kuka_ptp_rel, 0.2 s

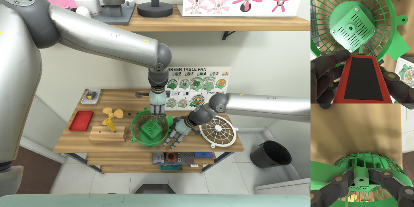R joints 81 51 -105 122 -45 -12 -13, 439 -89 91, 13 46 -88, -97 26 0, 13, tips 0 -17 144, 23 79 144, 0 13 146, -23 87 141. L joints 115 5 -118 97 -62 20 2, 502 -11 208, 3 1 -100, 100 0 3, 35, tips 0 25 144, 23 -25 147, 0 -28 145, -23 -24 146. Torso joints 778. Base. Head 0 50. Camera 132 -2 700, 64 0 -77, 0 -100 0

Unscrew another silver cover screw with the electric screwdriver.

R: PTP_REL {A1 -0.08, A2 0.15, A3 -0.05, A4 0.09, A5 0.12, A6 -0.08, A7 -0.14}
R: GRIP(0.0)
L: PTP_REL {A1 0.13, A2 1.39, A3 -2.90, A4 -2.09, A5 1.50, A6 0.82, A7 -3.61}
L: GRIP(20.3)
